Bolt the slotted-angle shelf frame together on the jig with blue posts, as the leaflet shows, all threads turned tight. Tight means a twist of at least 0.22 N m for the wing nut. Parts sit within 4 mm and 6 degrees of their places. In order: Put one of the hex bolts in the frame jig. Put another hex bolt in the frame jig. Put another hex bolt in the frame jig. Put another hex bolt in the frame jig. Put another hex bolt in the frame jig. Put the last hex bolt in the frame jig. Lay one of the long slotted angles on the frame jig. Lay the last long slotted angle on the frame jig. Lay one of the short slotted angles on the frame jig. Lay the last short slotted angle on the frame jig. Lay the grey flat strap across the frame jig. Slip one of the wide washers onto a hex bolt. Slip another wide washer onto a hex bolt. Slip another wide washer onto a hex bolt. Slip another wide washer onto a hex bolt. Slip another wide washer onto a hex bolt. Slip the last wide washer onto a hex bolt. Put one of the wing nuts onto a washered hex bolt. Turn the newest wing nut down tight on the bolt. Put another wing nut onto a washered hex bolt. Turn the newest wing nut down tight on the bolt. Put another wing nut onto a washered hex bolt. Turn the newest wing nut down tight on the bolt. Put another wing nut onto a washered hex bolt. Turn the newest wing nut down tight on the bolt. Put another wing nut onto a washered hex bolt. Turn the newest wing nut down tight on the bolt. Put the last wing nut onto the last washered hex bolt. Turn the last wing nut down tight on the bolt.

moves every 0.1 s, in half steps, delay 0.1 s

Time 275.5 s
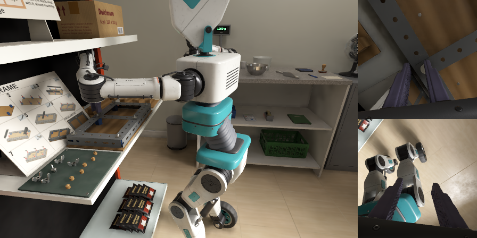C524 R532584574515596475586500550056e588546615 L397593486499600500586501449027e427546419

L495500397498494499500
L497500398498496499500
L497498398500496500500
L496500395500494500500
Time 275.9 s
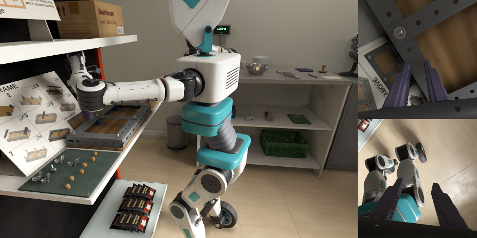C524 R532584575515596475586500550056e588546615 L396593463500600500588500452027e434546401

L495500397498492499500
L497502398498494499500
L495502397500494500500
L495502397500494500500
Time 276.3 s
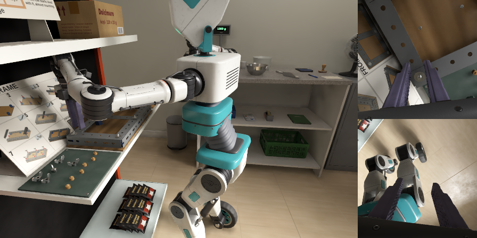C524 R532584575515596475586500550056e588546615 L395593440500600500590500457027e443548387

L496512400498494499500
L495522402498494499500
L496530404499494502500
L496532409499496502500
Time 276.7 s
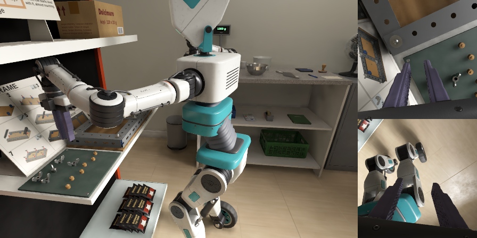C524 R532584574515596475586500550056e588546615 L394596418500600500592500461027e453548377

L498526432498496499500
L498518459
L499508479
L499502493
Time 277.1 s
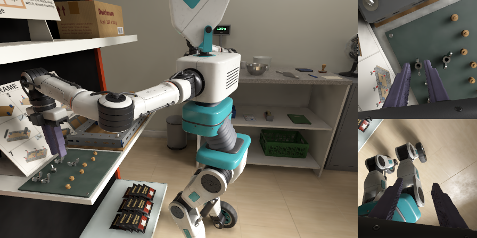C524 R532584574515596475586500550056e588546615 L393601403500600500593500463027e460549372

hold
hold
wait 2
L499506502
L499512502500502500500
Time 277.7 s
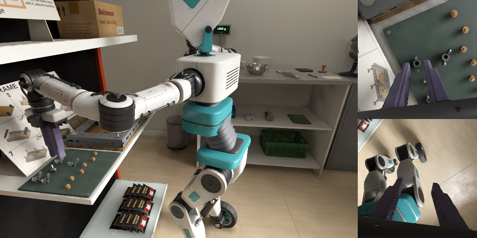C524 R532584574515596475586500551056e588546615 L393602402500600500593500463027e460549372

L502520501500504500500
L502524501500504500500
L500520500
L500512500
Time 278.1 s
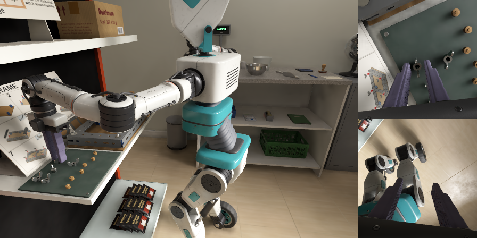C524 R532584574515596475586500551056e588546615 L393606403500600500592500461027e461549372

hold
hold
L500500500502500501474
hold
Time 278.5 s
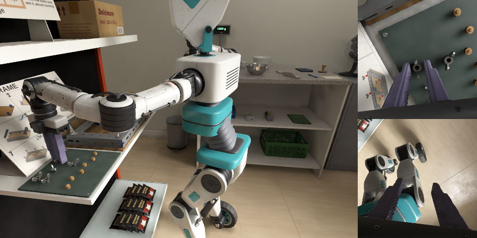C524 R532584574515596475586500551056e588546615 L393607403500600500592500461027e461549372

hold
hold
L500498500
L501492503
L506482510499500502500
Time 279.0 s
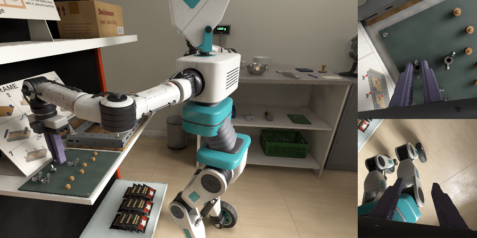C524 R532584574515596475586500551056e588546615 L393607402500600500592500461016e461549371

L523472531499496506500
L540466551502494510500
L551464568503492513500
L558466577504490515500
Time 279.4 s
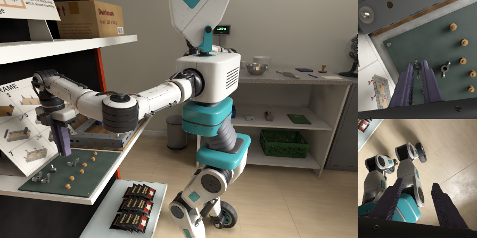C524 R532584574515596475586500551056e588546615 L398602409495600500593505463015e464548370

L560472583505488516500e513502491
L560478585506488514500e501504498
L558486586505490513500e487502505
L556492590505490512500
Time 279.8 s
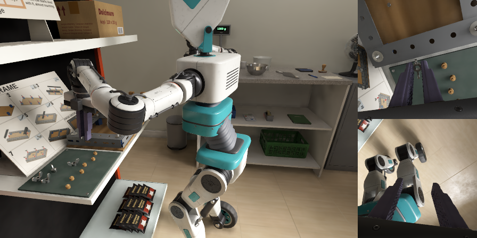C524 R532584574515596475586500551056e588546615 L411595426482598502594518472015e467548368

L554496594505488507500
L553496595505488503500
L551496596504490500500
L548496597503490499500e415488572
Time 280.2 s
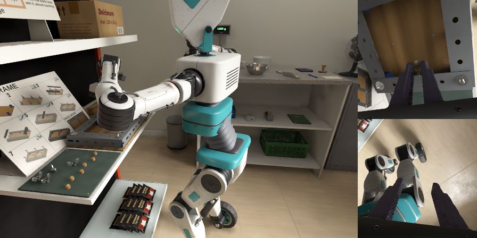C524 R532584574515596475586500551056e588546615 L423594446475597503595525480015e458548374

L546496596504488497500
L545494598504488497500
L544496597504490497500
L541496598504490500500
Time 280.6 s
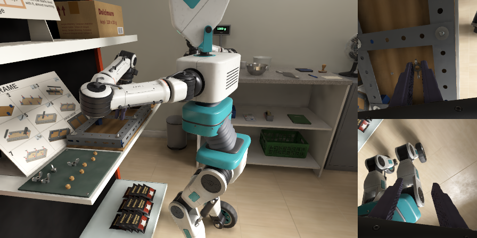C524 R532584574515596475586500551056e588546615 L433593467475597503596525489015e439545393

L537498601504488497500e452468615
L536500603504488493500e468458611
L534500604504488488500
L532500603503488486500
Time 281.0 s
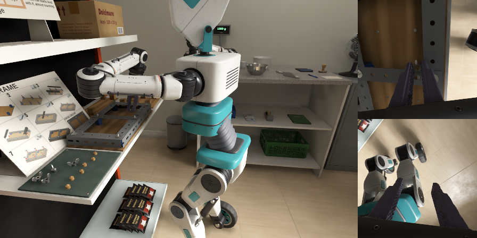C524 R532584574515596475586500551056e588545615 L441592489477597502597523497015e428539419

L529500604500490482500
L527500604500490482500
L525500604502488483500
L523502598502490483500e513500587
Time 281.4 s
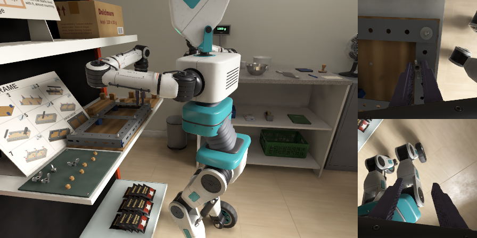C524 R532584574515596475586500551056e588546615 L448592512489599500599510506015e427538443

L516502577502492487500
L508500551502494492500
L504500524
hold
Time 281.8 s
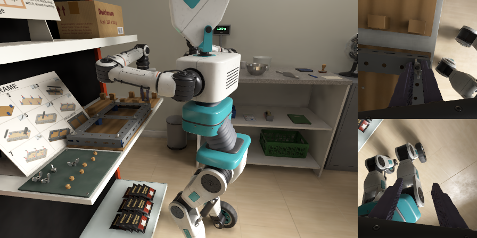C524 R532584575515596475586500551056e588545615 L452593528499600499599501513015e429538458

hold
hold
L500500496
L501500489
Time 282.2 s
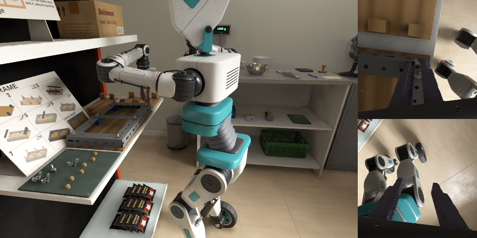C524 R532584574515596475586500551056e588545615 L452593529500600500599500513015e429538459

L503500481
L503502475
L503502479
L501502489498500499500
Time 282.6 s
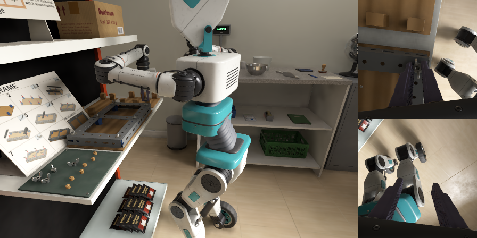C524 R532584574515596475586500551056e588545615 L452593526500600501599500513015e428538455

hold
hold
hold
hold
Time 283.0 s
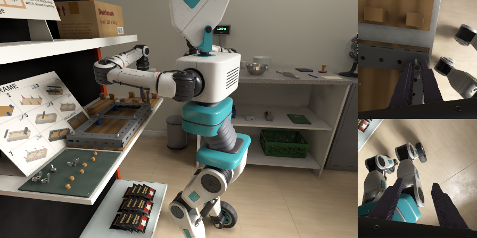C524 R532584574515596475586500550056e588545615 L453593524500600500599500513015e428539455

hold
L500502500
L501506498
L501510498
L500510500
L500508500
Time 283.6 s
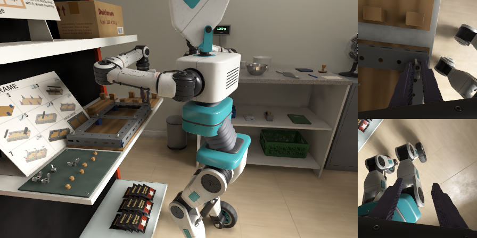C524 R532584574515596475586500551056e588545615 L453594524500600500599500513015e428539454

L500506500
L500500500
hold
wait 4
L500502500500546500500
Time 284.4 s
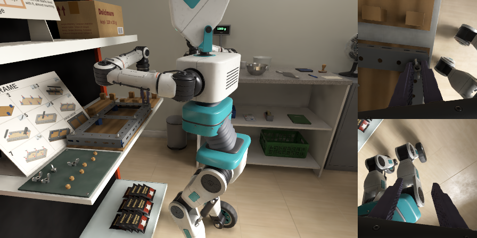C524 R532584574515596475586500551056e588545615 L453595524500600500599500513015e428540454

L500502500500592500500
L499504502500610500500
L499504502500612500500e499510502
L499502502502612501500
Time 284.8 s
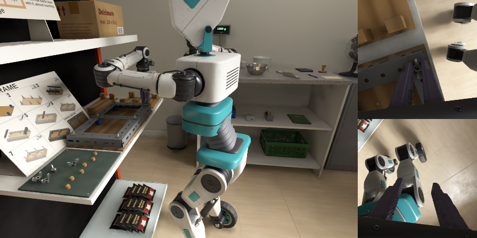C524 R532584574515596475586500551056e588545615 L453595524500600500591500460015e428542455

L499502502502610501500
L499502502500610500500e500504500
L499502502500612500500e500486496
L499502502500612500500e500486496
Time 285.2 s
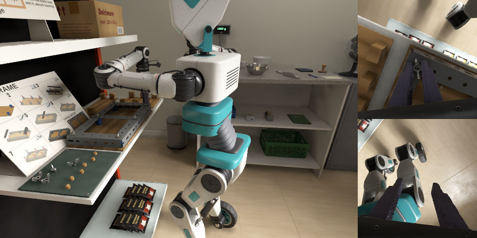C524 R532584574515596475586500551056e588546615 L453595524500600500532500405015e428543455

L499502502502610501500
L499502502502610501500e500504500
L499502502500612500500
L499500502500612500500
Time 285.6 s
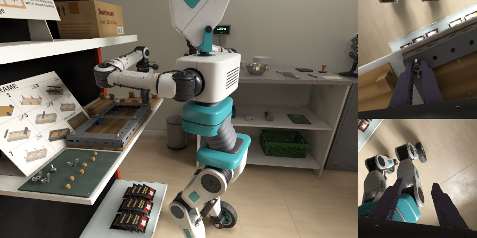C524 R532584574515596475586500551056e588545615 L453595524500600500451500413015e428542455

L499500502501606498532
L499500502503576499500
L499500502502534501500
L499500502502472501500e500492496
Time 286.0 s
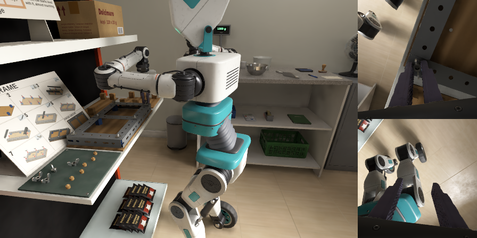C524 R532584574515596475586500551056e588546615 L453595524500600500405500468016e428544455

L500500500500420500500
L501500498500396500500
L500500500500392500500
L500500500500392500500e501486498
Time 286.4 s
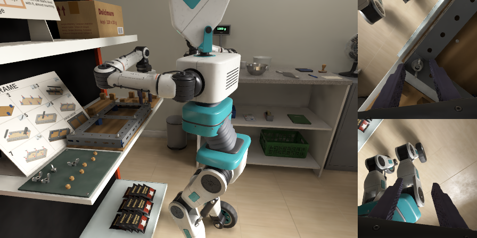C524 R532584574515596475586500551056e588546615 L453595524500600500429500430048e428543455

L500500500500392500500
L500500500500392500500
L500500500500392500500
L500500500500392500500e501488498
